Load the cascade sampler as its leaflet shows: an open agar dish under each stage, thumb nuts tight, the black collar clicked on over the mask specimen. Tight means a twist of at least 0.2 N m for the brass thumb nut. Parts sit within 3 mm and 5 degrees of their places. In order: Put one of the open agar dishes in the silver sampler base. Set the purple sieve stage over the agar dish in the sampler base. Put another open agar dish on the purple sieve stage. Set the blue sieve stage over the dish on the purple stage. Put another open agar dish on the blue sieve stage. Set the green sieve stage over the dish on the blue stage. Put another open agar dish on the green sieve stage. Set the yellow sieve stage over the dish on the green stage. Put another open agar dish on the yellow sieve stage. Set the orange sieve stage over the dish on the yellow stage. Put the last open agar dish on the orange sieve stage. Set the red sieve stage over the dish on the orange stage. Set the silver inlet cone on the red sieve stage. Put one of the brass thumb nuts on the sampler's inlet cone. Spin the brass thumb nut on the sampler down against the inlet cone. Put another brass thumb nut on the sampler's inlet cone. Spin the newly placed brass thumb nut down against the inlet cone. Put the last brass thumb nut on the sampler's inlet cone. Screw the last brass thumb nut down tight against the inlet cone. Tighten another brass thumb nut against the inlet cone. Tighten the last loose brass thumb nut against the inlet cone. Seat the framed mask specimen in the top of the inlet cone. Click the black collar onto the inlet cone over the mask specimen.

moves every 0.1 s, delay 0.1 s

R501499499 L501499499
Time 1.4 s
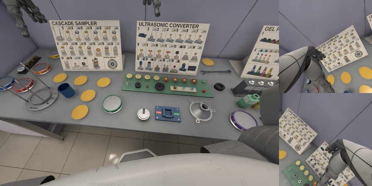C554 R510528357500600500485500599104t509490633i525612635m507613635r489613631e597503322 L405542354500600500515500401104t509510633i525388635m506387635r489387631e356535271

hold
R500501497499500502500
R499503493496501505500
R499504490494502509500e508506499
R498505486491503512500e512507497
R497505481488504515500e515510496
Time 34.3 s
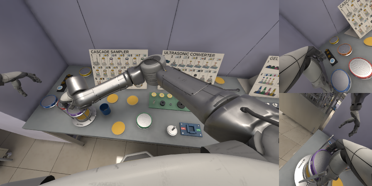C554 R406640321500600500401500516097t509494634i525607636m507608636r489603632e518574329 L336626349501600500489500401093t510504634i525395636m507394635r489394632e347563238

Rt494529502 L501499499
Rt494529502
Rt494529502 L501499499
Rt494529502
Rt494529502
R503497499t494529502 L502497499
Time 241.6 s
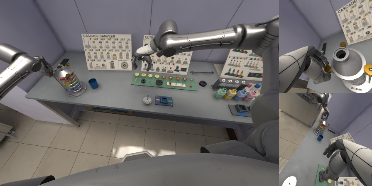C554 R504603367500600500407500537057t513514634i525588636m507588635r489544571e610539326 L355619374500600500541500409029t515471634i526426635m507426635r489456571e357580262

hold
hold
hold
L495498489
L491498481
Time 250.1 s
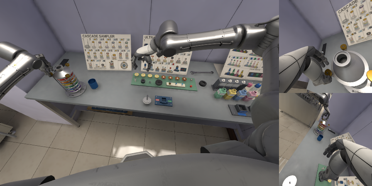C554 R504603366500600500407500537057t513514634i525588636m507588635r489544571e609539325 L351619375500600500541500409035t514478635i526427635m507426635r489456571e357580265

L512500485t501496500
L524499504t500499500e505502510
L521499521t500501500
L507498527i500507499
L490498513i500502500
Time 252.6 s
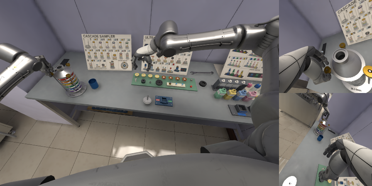C554 R504603367500600500407500537057t513514634i525588636m507588635r489544571e610539326 L355619374500600500541500409029t515472634i526426635m507426635r489456571e357581263

L500496497500486500500
L500497498501483500500e505503510
L501498499500480500500
L501499499500472500500
L501499499500464500500
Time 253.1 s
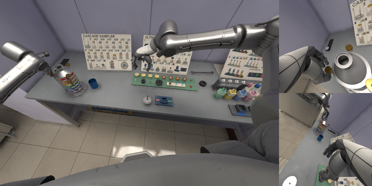C554 R504603367500600500407500537057t513514634i525588636m507588635r489544571e610539326 L354618374501600500566500425029t515472634i526426635m507426635r489456571e359582265

L502499500499461501500
L502499500499461501500
L502499499499468501500
L502499498499477501500
L501498498499487501500
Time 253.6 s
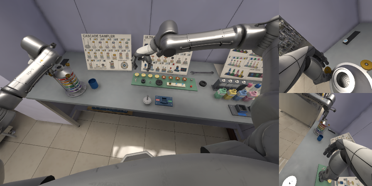C554 R504603366500600500407500537057t513514634i525588636m507588635r489544571e609539325 L354618374501600501597500476029t515472634i526426635m507426635r489456571e370587279

hold
hold
hold
L500502500t500497500i500502500m500503500e501497502
L500504500t501494500i500506500m500507500
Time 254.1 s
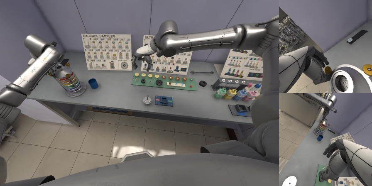C554 R504603366500600500407500537057t513514634i525588636m507588635r489544571e610539326 L354618374500600500599500487029t515472634i526426635m507426635r489456571e372587283

L500503499t501491500i500509500m500509500
Lt500501500i500509500m500505500
Li500504500m500505500
Lt501491498i499502499m500503499
Lt503475493i498507497m500508496r500500497
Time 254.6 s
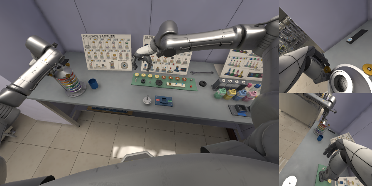C554 R504603366500600500407500537057t513514634i525588636m507588635r489544571e609539326 L354620374500600500599500487020t515471634i526435636m507435636r489456571e372587283

Lt504468489i498510496m499511494
Lt504469488i498512495m499512494r500500497
L500498499500501500500t504467487i497514495m499514494r500500497
L499498499500502500500t504465485i497516494m499515493r500500497
L499498499500505500500t504463484m499516492r500500497
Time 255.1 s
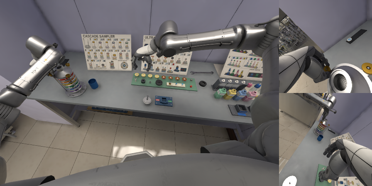C554 R504603366500600500407500537057t513514634i525588636m507588635r489544571e609539326 L354620374500600500599500486015t516466634i526435635m506435635r489456568e372587282

L500498499500511500500t504463483r500499497
L499498498501520500500t504463483r500499497
L499499498501531500500t504464483m501515492r500499497
L498498498500540500500t504464483i496516493r500499497
L498498499500544500500t503464484e476487469
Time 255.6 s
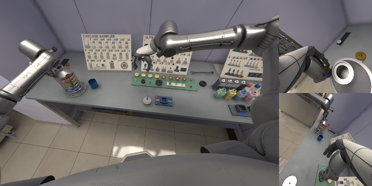C554 R504603366500600500407500537057t513514634i525588636m507588635r489544571e609539326 L355620374499600500587500451013t516465634i526435635m505436635r489455562e366586275

L498499499501546499500t503464484r500499499
L499498498501546499500t503464483r500499499
L499498499501545499500t503464483
L499499499501545500500t503465484i498518493
L499498499501546500500t503465484
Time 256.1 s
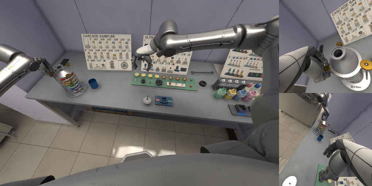C554 R504603367500600500407500537057t513514634i525588636m507588635r489544571e609539326 L355620374500600499531499405014t516466634i525435635m505436635r489454560e356579262

L498498499500546500500t502465484
L499498499500544499500t502465484i496517493
L499498500501536499500t502465484
L500498500501527499500t502466484
L500498499501515500500t502465484
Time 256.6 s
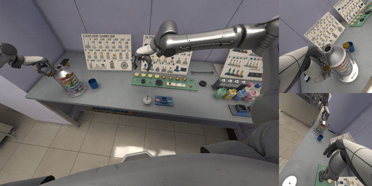C554 R504603367500600500407500537057t513514634i525588636m507588635r489544571e609539326 L354620374500600500452500412013t516465634i527435635m505436634r489454560e356572266

Lt502466484i496518493
Lt502466484
L500498500500501500500t502466484
Lt501466485
Lt501466485
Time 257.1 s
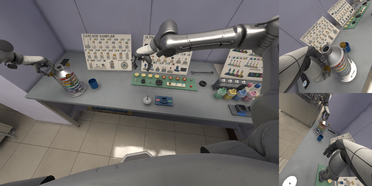C554 R504603367500600500407500537057t513514634i525588636m507588635r489544571e609539326 L354620374501600500444501417013t516465634i526434635m505436635r489454560e357571269

L500498500500500500500t500474490i497514495m501512495
L500498500500496501500t500491497i499505498m500504498
L500498500500492501500t500501500i500499500m499500500
L500497499500488500500m499499500
L500496499500484500500i500499500
L500495499500481500500t500500499m500499500
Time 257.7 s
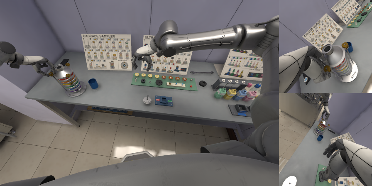C554 R504603367500600500407500537057t513514634i525588636m507588635r489544571e609539326 L354620374500600500451500413017t516467634i527433635m505435635r489454560e356571267

L501495499500481500500t500502500i499498500m500497500
L502496498501482501500t499506500i499494500m501493500r500501503
L502497499501482501500r500501506
L502499499500482500500t499503500i500497500m502495500r500501506
L502499499500481500500r500501506
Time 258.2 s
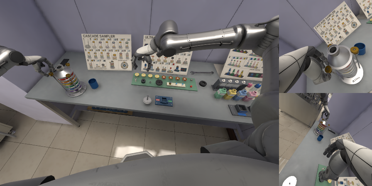C554 R504603367500600500407500537057t513514634i525588636m507588635r489544571e610539326 L354618374500600500483500401026t515471634i526427635m505430635r489454562e354572261

L502500499500475500500r500501505
L501499499500470500500r500501504
L501499499501473501500
L502498499501480501500
L502499499500489500500
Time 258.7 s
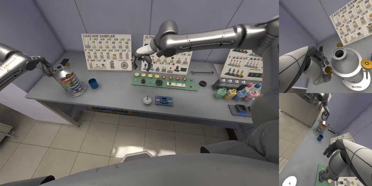C554 R504603367500600500407500537057t513514634i525588636m507588635r489544571e610539326 L354618374500600500531500405031t515473634i526426635m507426635r489456571e355576261

hold
hold
L501498499500500501500
hold
hold
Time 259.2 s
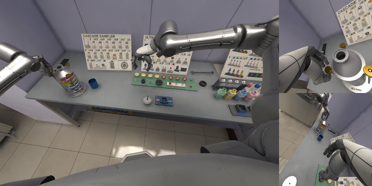C554 R504603367500600500407500537057t513514634i525588636m507588635r489544571e610539326 L354618374500600500541500409031t515473634i526426635m507426635r489456571e356577262

L501502499t500499500i499502500m500501500
L501504499499500500500t501496500i499506500m500504500
L501503499t501493500i500509500m500508500
Lt502490501i500505500m500510501
Lt501494501i500506500m500504501
